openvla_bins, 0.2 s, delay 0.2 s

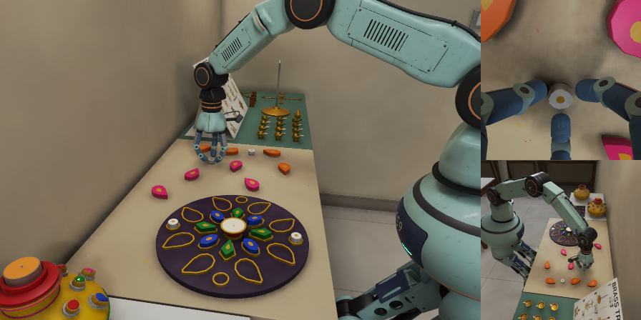R -89 -13 1017, -3 91 42, -13 41 -90, 29, tips 0 -22 146, 20 11 147, -20 11 147. Base. Camera 1209, 3 -90 -43

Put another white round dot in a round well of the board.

128 128 128 128 128 128 51 128 128 128 128 128 128 128 128 128 128 128 128
